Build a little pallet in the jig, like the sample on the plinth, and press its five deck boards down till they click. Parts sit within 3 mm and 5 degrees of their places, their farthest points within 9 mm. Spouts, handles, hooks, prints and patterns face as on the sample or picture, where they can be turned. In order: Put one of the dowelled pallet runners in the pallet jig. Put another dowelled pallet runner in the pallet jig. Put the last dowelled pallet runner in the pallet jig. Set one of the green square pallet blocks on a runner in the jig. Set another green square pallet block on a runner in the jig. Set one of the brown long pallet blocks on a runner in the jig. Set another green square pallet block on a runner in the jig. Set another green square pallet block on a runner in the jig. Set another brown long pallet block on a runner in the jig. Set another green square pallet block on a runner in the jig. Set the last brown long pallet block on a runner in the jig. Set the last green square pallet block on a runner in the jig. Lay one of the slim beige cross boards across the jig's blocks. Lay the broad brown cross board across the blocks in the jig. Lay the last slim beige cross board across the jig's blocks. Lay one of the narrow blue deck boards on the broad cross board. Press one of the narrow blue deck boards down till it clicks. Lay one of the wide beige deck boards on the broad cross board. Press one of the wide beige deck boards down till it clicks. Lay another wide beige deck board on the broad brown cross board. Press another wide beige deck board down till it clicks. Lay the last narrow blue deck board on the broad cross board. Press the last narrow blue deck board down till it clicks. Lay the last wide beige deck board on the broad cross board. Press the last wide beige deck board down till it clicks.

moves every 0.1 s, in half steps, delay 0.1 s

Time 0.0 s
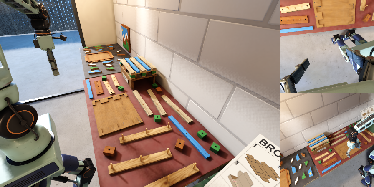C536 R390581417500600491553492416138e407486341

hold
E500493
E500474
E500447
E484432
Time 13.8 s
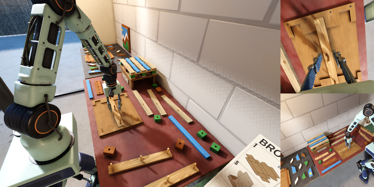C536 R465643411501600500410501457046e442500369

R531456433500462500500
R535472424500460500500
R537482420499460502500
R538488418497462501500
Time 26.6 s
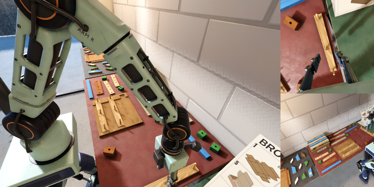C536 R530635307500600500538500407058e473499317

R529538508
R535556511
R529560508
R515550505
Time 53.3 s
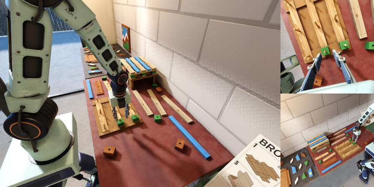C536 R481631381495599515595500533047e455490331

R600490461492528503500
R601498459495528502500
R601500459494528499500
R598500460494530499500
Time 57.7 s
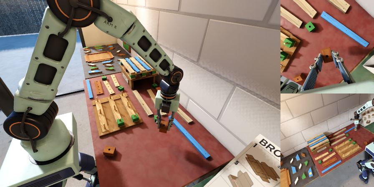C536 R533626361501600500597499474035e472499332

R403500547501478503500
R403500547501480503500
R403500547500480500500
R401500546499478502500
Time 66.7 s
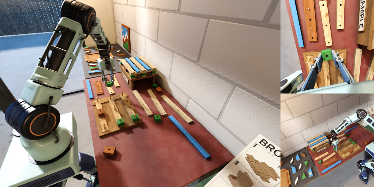C536 R447626457500600501584499555035e453512381

R429504417498520499500
R440512428497516501500
R457522449499510502500
R479520473499506502500
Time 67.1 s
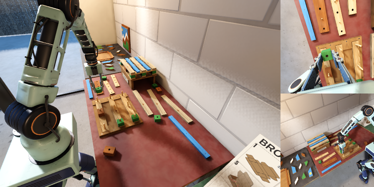C536 R432627439501600500591499542035e444502372

R493512491
R498502499
hold
hold
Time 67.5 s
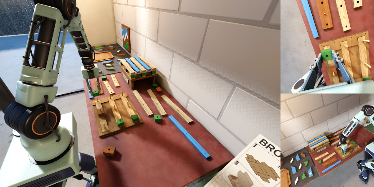C536 R429630436500600500592500539035e443502372

R503512499
R503524497e508512512
R501528498501500498500e508512512
R500522500e502510512
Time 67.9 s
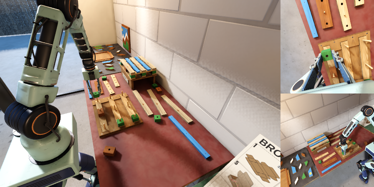C536 R430633436500600500592500540035e444503373

R500524500
R501532498
R501544498
R503552499
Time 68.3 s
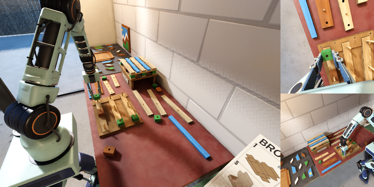C536 R430638436501600501592499540035e444505376

R503548499
R503538499
hold
R503514499
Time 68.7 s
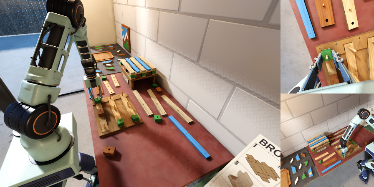C536 R430646436501600501592499540035e445509381

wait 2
R503506499500500500510
R503502499
R500498500
R500490500
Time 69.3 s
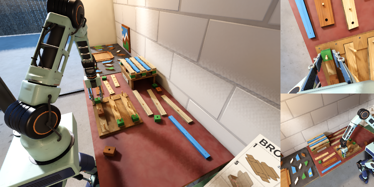C536 R430646436500600501592499540045e445509381

R500472500
R502448501
R510424502500506500500
R525414507500512500503
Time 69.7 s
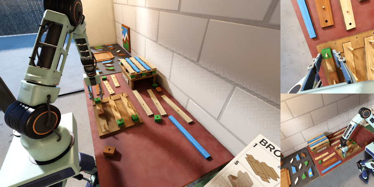C536 R430640436501600501592499540045e445506377

R556434516497520501500
R584466522497526501500
R601496524499530502500
R599512523500530500500
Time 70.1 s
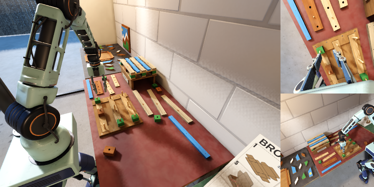C536 R441626438500600500596500527048e447502370

R572528516500524500500
R541536511500516500500
R518524504501508498500
hold
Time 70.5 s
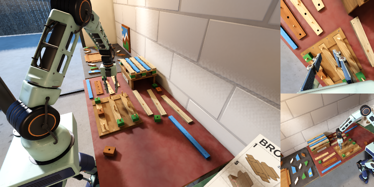C536 R457631442499600500600501509048e454507373

R500500500
hold
hold
B500502500
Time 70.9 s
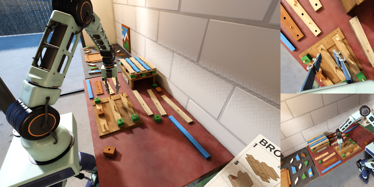C536 R458632442500600500600500508048e454507374

B500505500
B500509500
B500513500
B499516500
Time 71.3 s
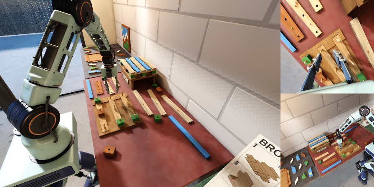C536 R457632444500600500600500508048e453507376

B499519500
B500523500
B500526500
B500528500
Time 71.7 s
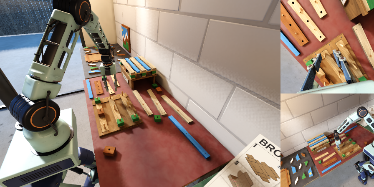C536 R454632451500600500600500508048e450507383

B500531500
B500533500
B499535500
B499536501
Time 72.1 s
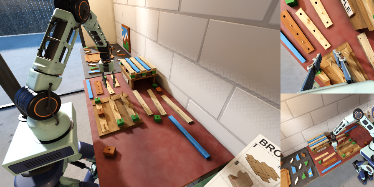C536 R448632463500600500600500508048e444507395

B500537501
B500539500
B500539500
B499539500
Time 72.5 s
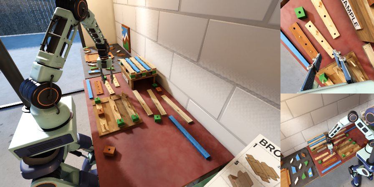C536 R442632478500600500600500508048e438507410

B499538500
B500538500
B500537500
R500500500 B500536500
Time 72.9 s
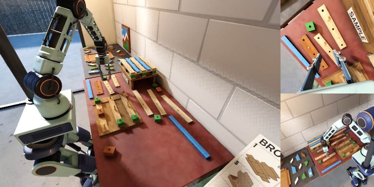C536 R434632493500600500600500508048e431507425

B500534500
B500532500
B499530500
B499528500
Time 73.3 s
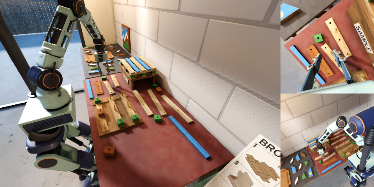C536 R428632507500600500600500508048e425507439

B500525500
B500522500
B500519500
B500515500
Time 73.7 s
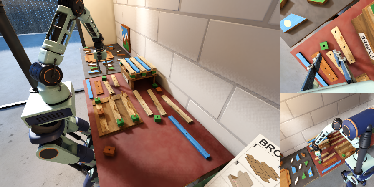C536 R424632517500600500600500508048e420507449

B500512500
B500508500
B500504500
hold
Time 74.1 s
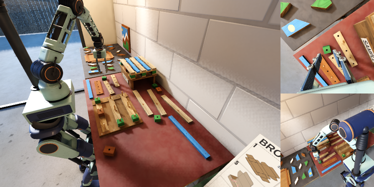C536 R422632522500600500600500508048e418507454

hold
hold
hold
R500524500
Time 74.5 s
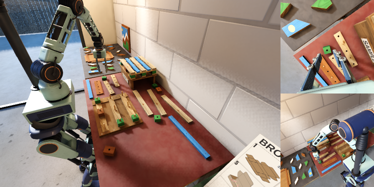C536 R422632522500600500600500508048e418507454

R500548500
R500566500
R499568502
R499554502
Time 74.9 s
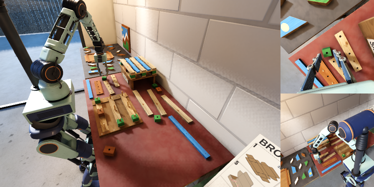C536 R422643522500600500600500508048e419511458

R500534500
R501516498
R500504500
hold
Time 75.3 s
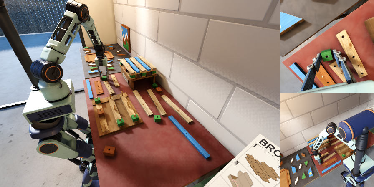C536 R422649523500600500600500508048e420515462

R500500500500500500460
R500500500500500500460
R500500500500500500460
R500500500500500500460
hold
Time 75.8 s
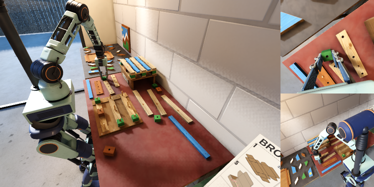C536 R422649523500600500600500508035e420515462

hold
R500496500
R501472498500498500500
R501446494500496500500
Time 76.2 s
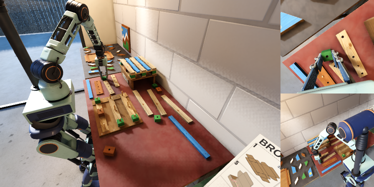C536 R422649523500600500600500508035e420515462

R509424475500494500500
R519416452500490500500
R527428429499488502500
R533448414497490501500
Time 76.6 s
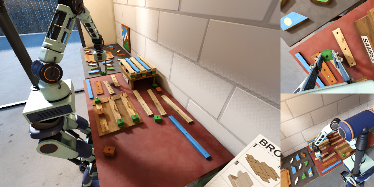C536 R424632515501600501599499514035e419505451

R538468403497488501500
R539482397498488499500
R540492398498488499500
R541496396497488501500
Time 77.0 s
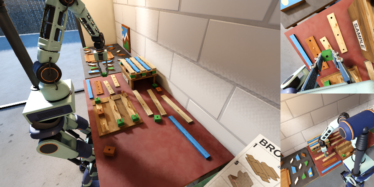C536 R432626494501600501597499523035e418496434

R540500398499490502500
R540502398500490500500
R539502395498488499500
R539502397498488499500
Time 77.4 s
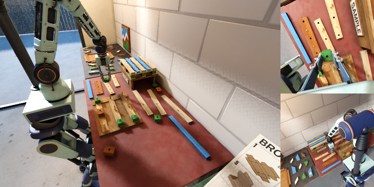C536 R441626471500600501595500531035e415490421

R540504398498488499500
R537506400498488499500
R528514425498492499500
R518520453498496499500
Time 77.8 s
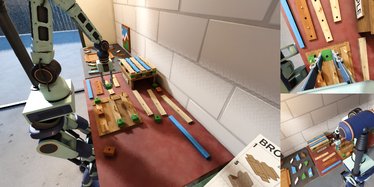C536 R449627450500600501592500539035e411488412

R510516478
hold
hold
hold
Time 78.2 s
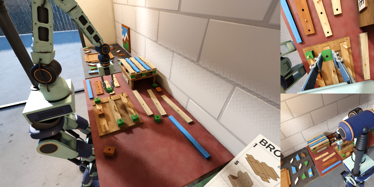C536 R451630445500600500592500540035e413488411

hold
hold
hold
R503500499
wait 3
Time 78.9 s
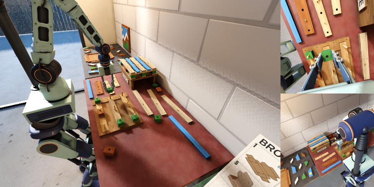C536 R451630445500600500592500540035e413488411

R499512497
R498524495
R499528497
R498524499
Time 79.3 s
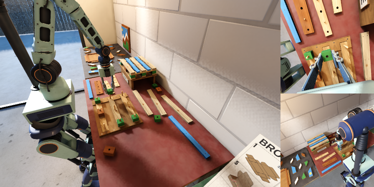C536 R451633444500600500592500540035e416489411

R498524499
R499532497
R499554497500500500500
R499566497
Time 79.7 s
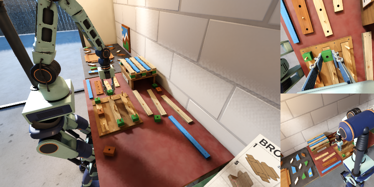C536 R451637445500600500592499540036e420490413

R503556499
R503534499
R503520499
hold
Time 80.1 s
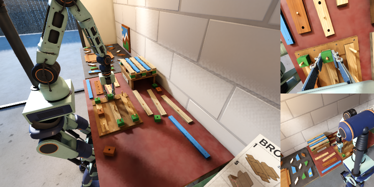C536 R450647444500600500592500540034e428495418

hold
R504502500498500499510
R504500500
hold
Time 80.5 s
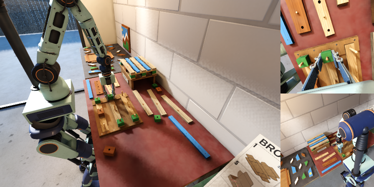C536 R451647444500600500592500540037e429496419

hold
hold
R500498500
R498488499502500501500
R498480499
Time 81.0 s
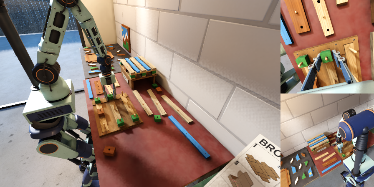C536 R451647444501600499592500540044e429496419

R500486500
hold
hold
R500500500500500500460
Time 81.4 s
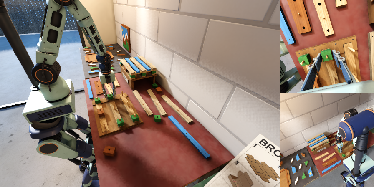C536 R451644444500600500592500540044e427494417

R500500500500500500460
R500500500500500500460
R500500500500500500463
hold
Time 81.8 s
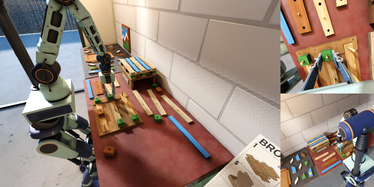C536 R451644444500600500592500540035e427494417

hold
hold
R502506501
R502514501
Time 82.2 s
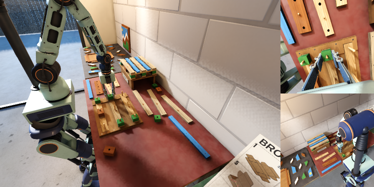C536 R451644444500600500592500540035e427494417

R502520501501500498500
R502522501
R502518501
hold
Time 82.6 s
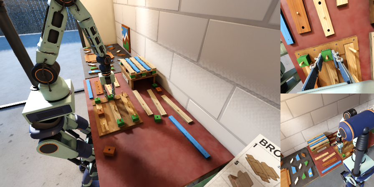C536 R450646444501600500592499540035e428495418

hold
R502510501500500500510
R502502501500500500511
R502498501
hold
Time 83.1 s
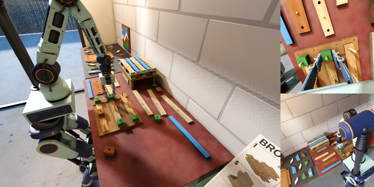C536 R451647444500600500592500540045e428496418

hold
R500496500
R500474500
R502446501
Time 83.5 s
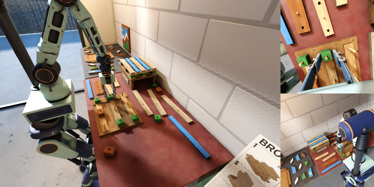C536 R451646445501600500591499540046e428495418

R512420503500502500500
R527406508500504500504
R554420517
R578444526501504503500
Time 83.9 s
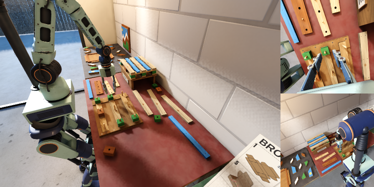C536 R454630445501600500592499539046e415489410

R597474532501504503500
R606492533500504500500
R607502534500504500500
R609502535500504500500
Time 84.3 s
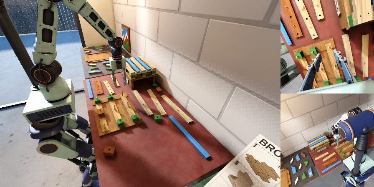C536 R473622451500600500593500536050e423492410

R608502532501504498500
R607500534501504498500
R606500533501504498500
R609500535501504498500
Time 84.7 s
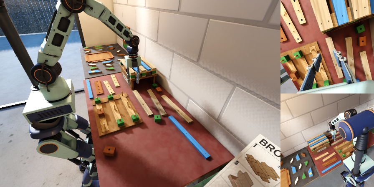C536 R496622458499600500594501534050e440501414

R607500534501504498500
R607500534501504498500
R609502535501504498500
R607510534502504496500
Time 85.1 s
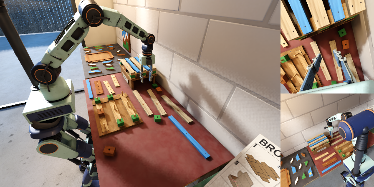C536 R519622465499600500595501531050e454516420

R592534529502504496500
R573560523501504498500
R546568514
R521558507500502496500
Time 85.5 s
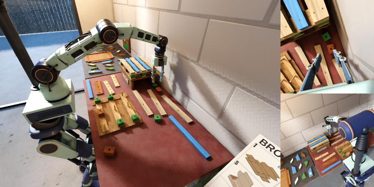C536 R539629471499600500596501528050e466537428

R505532502
hold
hold
hold
